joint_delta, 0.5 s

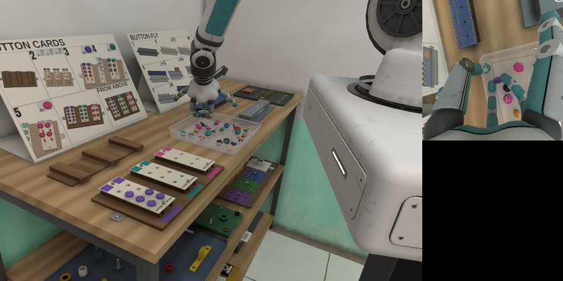R joints 54 56 90 -69 19 -82, 399 -602 47, 1 -53 -85, -2 85 -53, 29, tips 0 -20 145, 104 -34 136, 15 18 146, -15 18 146, -104 -34 137. Torso joints 780. Base. Camera 264 410 393, 9 -91 -41, -99 -13 8

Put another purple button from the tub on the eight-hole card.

R450417582627554482497t500500500i500500500m497499499r503499499l500500500
